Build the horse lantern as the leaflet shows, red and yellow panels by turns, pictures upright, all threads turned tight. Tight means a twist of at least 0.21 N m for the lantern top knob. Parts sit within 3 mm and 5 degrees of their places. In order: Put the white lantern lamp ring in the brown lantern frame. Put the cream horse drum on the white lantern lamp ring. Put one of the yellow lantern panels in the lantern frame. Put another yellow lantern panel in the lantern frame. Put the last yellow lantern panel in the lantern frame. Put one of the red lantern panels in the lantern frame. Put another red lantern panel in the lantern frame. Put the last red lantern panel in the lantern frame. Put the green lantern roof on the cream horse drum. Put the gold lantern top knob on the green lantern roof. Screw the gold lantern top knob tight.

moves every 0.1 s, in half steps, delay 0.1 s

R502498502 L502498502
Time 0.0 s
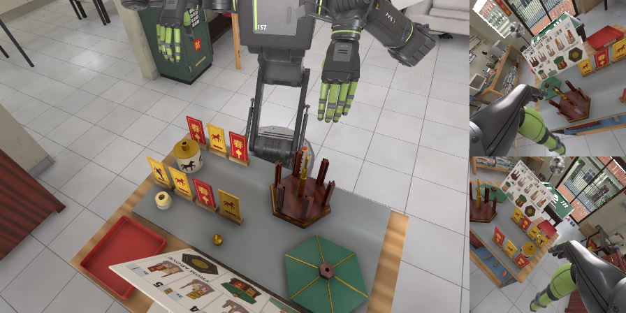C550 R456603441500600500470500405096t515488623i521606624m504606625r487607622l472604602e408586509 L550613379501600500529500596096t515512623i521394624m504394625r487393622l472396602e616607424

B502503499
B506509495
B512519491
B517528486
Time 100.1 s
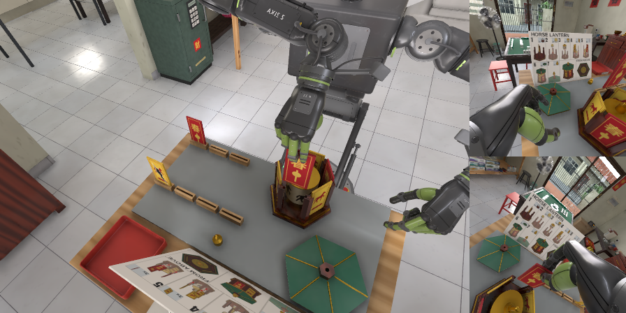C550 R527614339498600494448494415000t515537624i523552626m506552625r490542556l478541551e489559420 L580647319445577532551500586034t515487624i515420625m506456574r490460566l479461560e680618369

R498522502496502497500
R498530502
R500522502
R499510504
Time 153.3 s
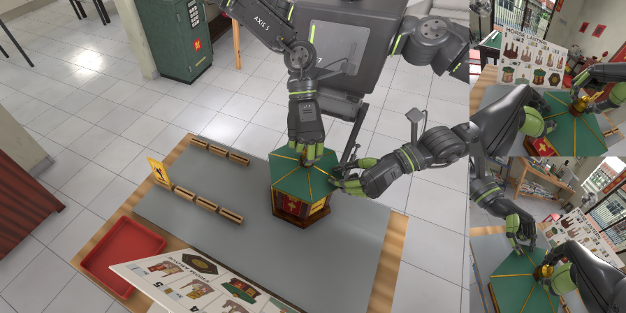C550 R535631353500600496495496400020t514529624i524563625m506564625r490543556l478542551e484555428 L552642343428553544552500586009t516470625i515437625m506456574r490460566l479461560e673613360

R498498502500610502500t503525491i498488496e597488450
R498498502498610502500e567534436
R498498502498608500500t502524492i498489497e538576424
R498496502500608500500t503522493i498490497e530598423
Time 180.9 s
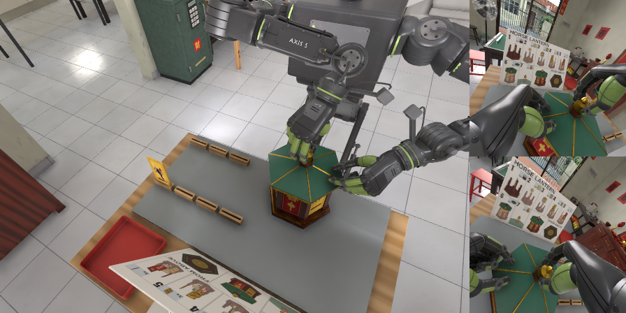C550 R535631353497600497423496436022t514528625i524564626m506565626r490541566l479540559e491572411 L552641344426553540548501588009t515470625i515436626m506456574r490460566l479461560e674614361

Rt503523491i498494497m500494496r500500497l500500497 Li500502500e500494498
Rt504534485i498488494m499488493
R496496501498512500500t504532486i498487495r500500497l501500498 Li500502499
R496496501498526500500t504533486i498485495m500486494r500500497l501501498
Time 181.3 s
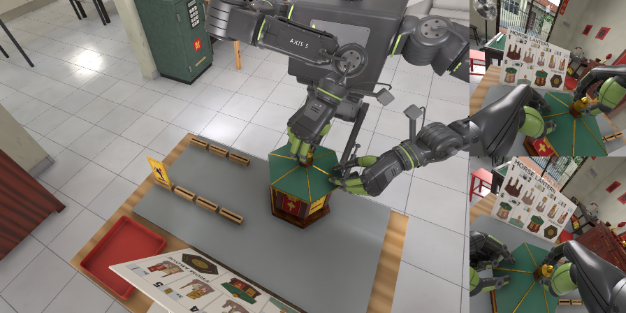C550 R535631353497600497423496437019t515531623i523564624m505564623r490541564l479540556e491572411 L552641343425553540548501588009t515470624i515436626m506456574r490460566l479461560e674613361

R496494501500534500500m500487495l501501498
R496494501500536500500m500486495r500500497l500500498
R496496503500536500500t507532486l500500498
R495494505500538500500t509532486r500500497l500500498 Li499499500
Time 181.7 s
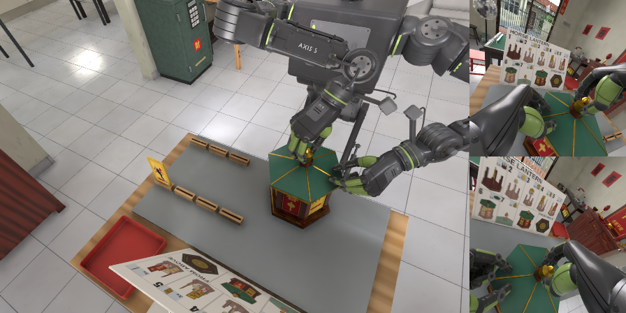C550 R535631353497600498410496457018t510531623i524563624m506565624r490541560l479540554e496573408 L552641343425553540548501588008t515470624i515438625m506456574r490460566l479461560e674613361

R495494505500538500500
R495494505500536502500t511532486r500501498l500501498
R496494503500536502500e532502488
R496494501500534500500t512532486i497485495r499501498 Li499499501
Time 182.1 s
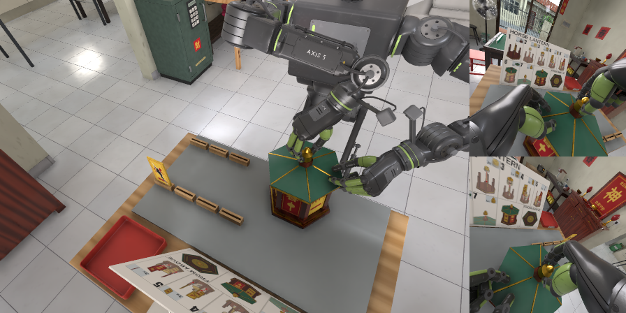C550 R535632353496600498402496482017t509532623i524563624m506563624r490541558l479541552e501574405 L552641343426553540548501588008t515470624i515438625m506456574r490460566l479461560e674613361

R496494501500532500500
R496494503500528500500t515531487r499501499
R497494504500522500500 Li499499500
R498494502500518500500t517531486r500502499
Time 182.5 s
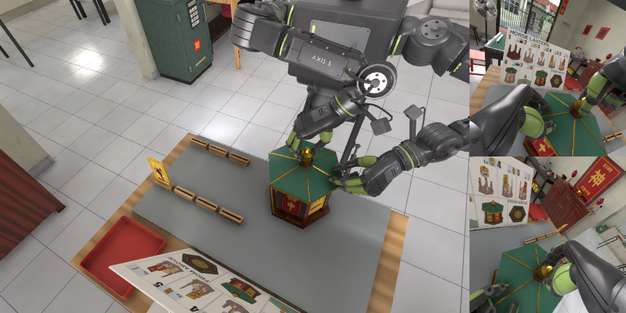C550 R535632353496600499400497502016t507532623i524563624m506563624r490542556l478541551e505576404 L552641343425553540548501588008t515470624i515437626m506456574r490460566l479461560e674613361

R498494502500512500500 Lt498500501i499498500
Rt518530487
hold
Rt519529488m500489495 Lt498501500
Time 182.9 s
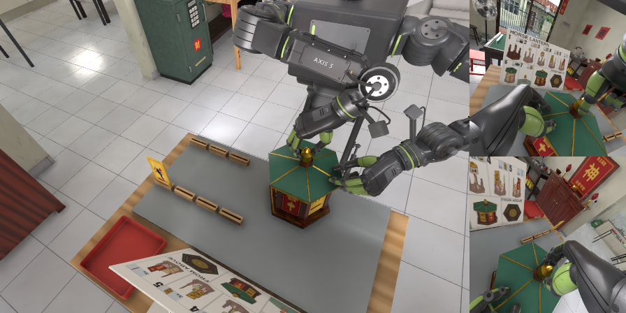C550 R535632353496600500400496508015t508533623i524563625m506562624r490543556l478541551e507577403 L552641343426553540548501588008t515469625i515436626m506456574r490460566l479461560e674613361

Li500501500
Rt520528488m500490495
Rt516524491i497488495m500491496
Rt507510498i499495499m500497499
Rt499499500i500501500m500501500 Lt498502500
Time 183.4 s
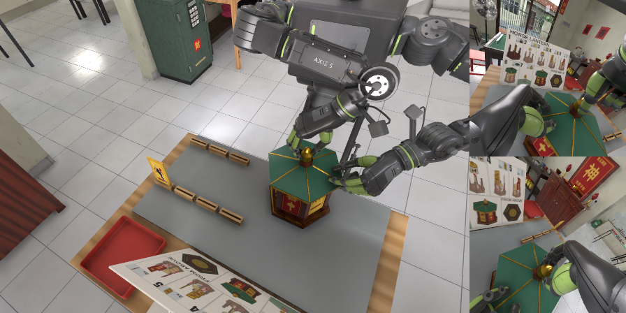C550 R535632354496600500400496508016t509532623i524564625m506562624r490543556l478541551e507577403 L552641343426553540548501588008t515469625i515437626m506456574r490460566l479461560e674613361

Rt499497500i500502500m500503500
Rt500496500i500504500m500505500
Rt504490500i500509500m500511501r500498504l500500502 Lt499501499
Rt507490500i499507500r500499503l500499503
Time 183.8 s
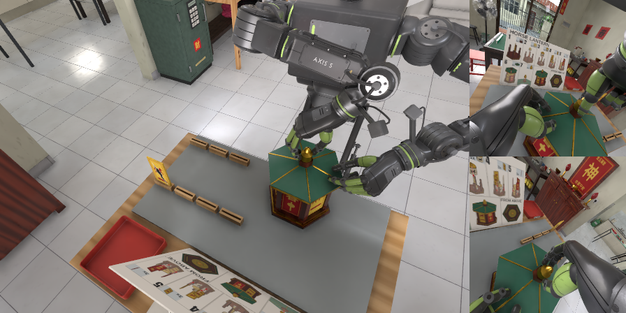C550 R535631353496600500400496509024t507527623i525567625m506566624r490543556l478541551e507576403 L552641343426553540548501588008t515470625i515437626m506456574r490460566l479461560e674613361

Rt507493501i499504500m500505501r500498507l501498506
Rt504499501r500500504l501498505 Li500499499
Rr500500504l500500503
Rr500500502l500500502 Lt499499501
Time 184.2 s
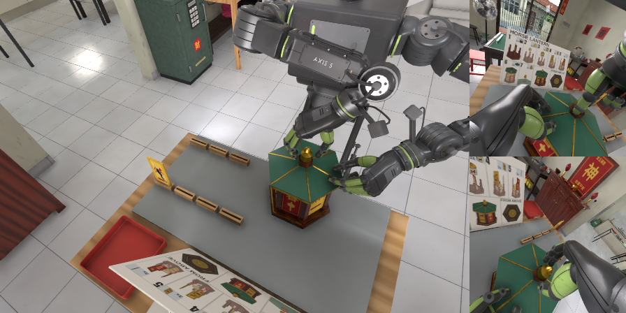C550 R535631353496600500400496509039t514520624i524573625m506573625r490541562l479539557e507576403 L552641343426553540548501588009t515471624i516437625m506456574r490460566l479461560e674613361

Rr500500502l500500502
Li500499501
R497496504t500496500i500504500m500504500r500499501 L497500504t498506500i499494501
R497476504t500491500i500509500m500509500r500499501e507480505 L500488502t498520500i499483501
R497450504e513460512 L504474499t498525499i499482500
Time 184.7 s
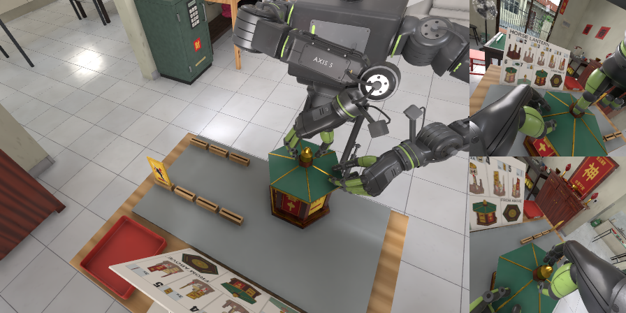C550 R535631353496600500400497509041t515519624i524575625m506575625r490541565l478539559e507576403 L552641343426554540548501588012t515472625i515434625m506456574r490460566l479461560e674613361

R494438513498490500500e495450524 L526464485t500516499
R484442528496478497500r500500501 L552466471500502500500t501504500
R472456543495464495500 L566466460t501498500
R463472554493454495500e423452563 L568466457500504500500t501497500
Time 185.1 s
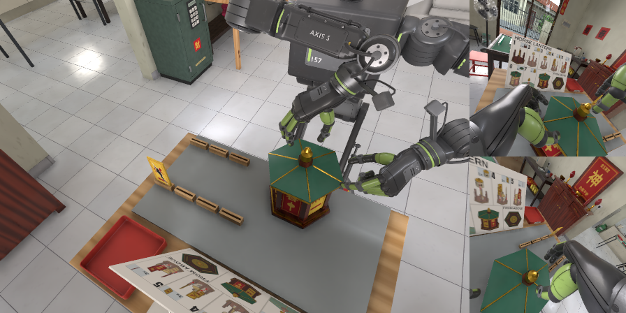C550 R533619357498600498400498498055t515512624i524582625m506582625r490540566l478539559e504567408 L560635338426554541549500587039t514491624i514418625m506456574r490460566l479461560e678608364

R460482559493450495500e427440581 L566466458
R462482562495448495500e426452585 L566464460500504500500
R464482560495448495500e416480584 L557468467500504500500
R462484558495448495500e412504585 L542478475
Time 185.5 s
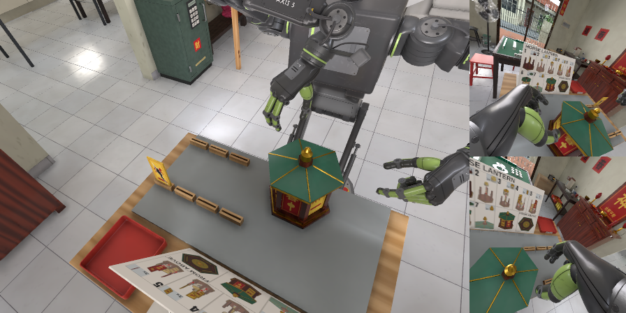C550 R525615369503600492408500460055t515512624i524582625m506582625r490540566l479539559e487556424 L575628329427554542550500586037t515489624i514418625m506456574r490460566l479461560e685603372

R460486557495448493500e411520591 L522488487
R460484557495448493500e411538593
R462482556493452495500e420550590
R467486550495456495500e434550588 L499498504
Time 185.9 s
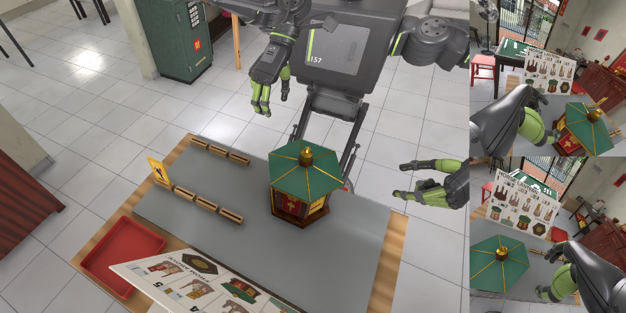C550 R517612380511599490430500428055t515512624i524582625m506582625r490540566l479539559e467560444 L580626326427554543551500586037t515489624i514418625m506456574r490460566l479461560e686602374

R477490537497468496500
R485492524498480498500
R492494513498490500500
R497498506500496500500
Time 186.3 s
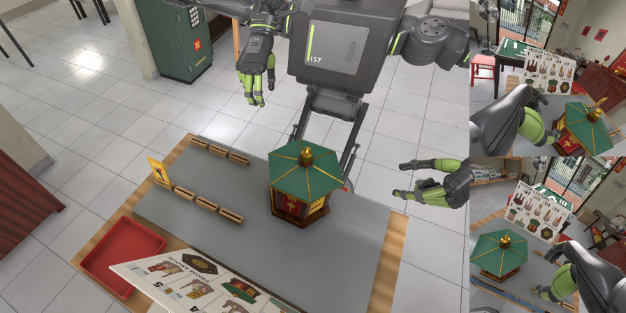C550 R512610387515598490447499415055t515512624i524582625m506582625r490540566l479539559e457569459 L580626327427554543551500586037t515489624i514418625m506456574r490460566l479461560e686602374

hold
R500498502
hold
hold
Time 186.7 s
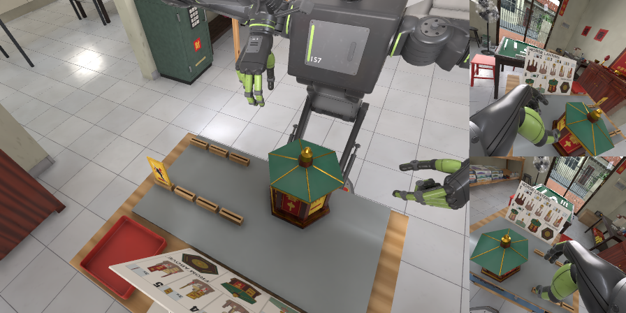C550 R512610387515598491448500415055t515512624i524582625m506582625r490540566l479539559e456569460 L580626326427554543551500586037t515489624i514418625m506456574r490460566l479461560e686602374

hold
hold
hold
hold
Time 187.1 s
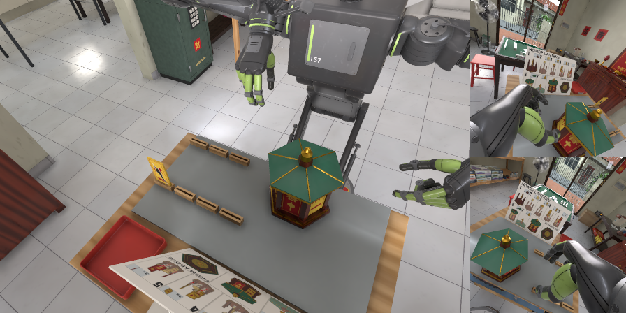C550 R512610387515598491448500415055t515512624i524582625m506582625r490540566l479539559e456569460 L580626326427554543551500586037t515489624i514418625m506456574r490460566l479461560e686602374

hold
hold
hold
hold
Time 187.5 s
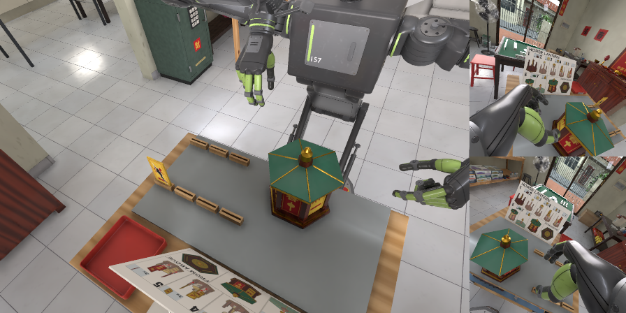C550 R512610387515598491448500415055t515512624i524582625m506582625r490540566l479539559e456569460 L580626326427554543551500586037t515489624i514418625m506456574r490460566l479461560e686602374

done
